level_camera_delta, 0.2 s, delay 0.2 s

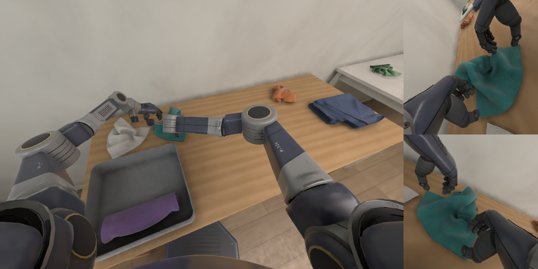R -127 575 472, -5 100 6, 8 -5 100, 38, tips 15 20 124, 21 74 125, 4 73 125, -13 74 122, -28 77 109. L -278 576 561, -4 99 15, -83 5 -56, 36, tips 15 -24 124, 21 -74 125, 4 -75 125, -13 -75 122, -28 -76 109. Base. Head 0 52. Camera 1426, 0 79 62, 100 0 0

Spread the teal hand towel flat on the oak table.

R503534500499501500494t500503500i500497500m500499500r500496500l500496500 L503534499496505498502t500503500i500501500m500501500r500499500l500500500 B500500500 E501500
